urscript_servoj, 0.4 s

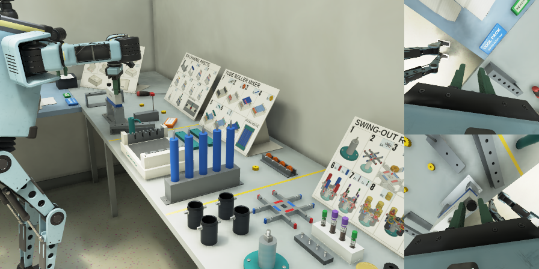R joints 113 37 -100 107 -89 82 -59, 458 -153 972, 0 0 -100, -78 -63 0, 29. L joints 95 57 -75 118 86 -98 -29, 418 267 993, -1 1 -100, 100 1 -1, 30. Torso joints 468. Base. Camera -666 -1689 1508, 69 61 -38, 66 -75 0
servoj([1.9639, 0.6424, -1.7420, 1.8671, -1.5571, 1.4311, -1.0299]) # right
rq_move(187) # right
servoj([1.6557, 0.9934, -1.3022, 2.0648, 1.4962, -1.7043, -0.5066]) # left
rq_move(185) # left
set_torso([0.468])
set_base([0.000, 0.000, 0.0000])

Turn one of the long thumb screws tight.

servoj([1.9524, 0.6409, -1.7323, 1.8616, -1.5608, 1.4409, -1.9520]) # right
rq_move(188) # right
servoj([1.6534, 0.9928, -1.3039, 2.0634, 1.4947, -1.7028, -0.5072]) # left
set_base([0.000, 0.000, -0.0001])
